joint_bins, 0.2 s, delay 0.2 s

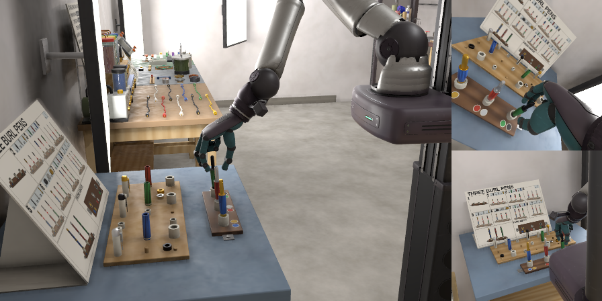R joints 52 59 48 124 31 -33 -72, 499 -31 94, 5 -2 -100, 100 8 5, 30, tips 15 25 125, 24 69 125, 6 70 126, -10 41 65, -22 40 58. Torso joints 818. Base. Camera 542 1093 514, -6 -95 -32, -100 7 -1

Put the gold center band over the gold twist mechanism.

128 113 130 131 139 137 128 77 128 128 128 128 128 128 128 128 128 128 128 128 129 128 129 128 128 128 128
